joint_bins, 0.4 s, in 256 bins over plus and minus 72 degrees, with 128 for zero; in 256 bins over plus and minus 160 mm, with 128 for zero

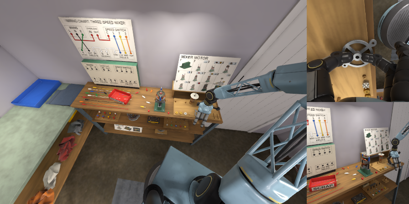R joints 16 40 36 121 -45 32 -138, 597 129 7, -1 0 -100, -98 -20 1, 18, tips 0 -23 158, 30 99 174, 0 18 160, -30 99 174. Torso joints 530. Camera 14 242 806, 50 31 -81, 53 -85 0

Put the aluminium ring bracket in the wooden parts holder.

128 128 128 128 128 128 128 33 128 125 129 128 126 129 128 133 130 128 126 129 128
